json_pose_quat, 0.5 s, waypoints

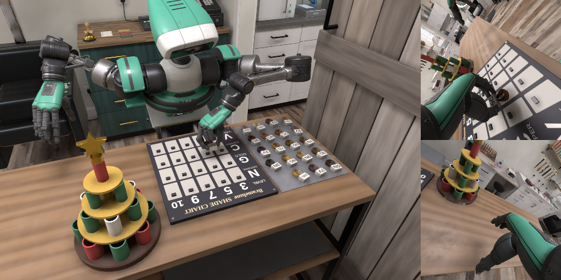R 367 -436 1024, 1 -1 -100, 92 -38 1, 96, tips 15 -12 123, 21 106 124, 4 106 125, -13 107 122, -28 104 102. L 467 -3 920, 18 0 -98, 0 100 0, 24, tips 15 -26 124, 24 -66 125, 6 -65 125, -10 -42 56, -22 -42 51. Base. Camera 1183 -271 1503, -75 28 -60, 35 94 0
{"right": {"position": [0.367, -0.436, 1.024], "rotation": [0.005, 0.831, 0.556, 0.002], "gripper": 0.096, "thumb": [0.015, -0.012, 0.123], "index": [0.021, 0.106, 0.124], "middle": [0.004, 0.106, 0.125], "ring": [-0.013, 0.107, 0.122], "little": [-0.028, 0.104, 0.102]}, "left": {"position": [0.467, -0.003, 0.920], "rotation": [0.090, 0.000, 0.996, -0.001], "gripper": 0.024, "thumb": [0.015, -0.026, 0.124], "index": [0.024, -0.066, 0.125], "middle": [0.006, -0.065, 0.125], "ring": [-0.010, -0.042, 0.056], "little": [-0.022, -0.042, 0.051]}, "base": [0.000, 0.000, 0.000]}

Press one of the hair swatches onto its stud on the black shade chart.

{"left": {"position": [0.454, -0.015, 0.908], "rotation": [0.089, 0.004, 0.996, -0.006], "gripper": 0.010, "thumb": [0.016, -0.034, 0.123], "index": [0.023, -0.062, 0.124], "middle": [0.006, -0.062, 0.124]}}
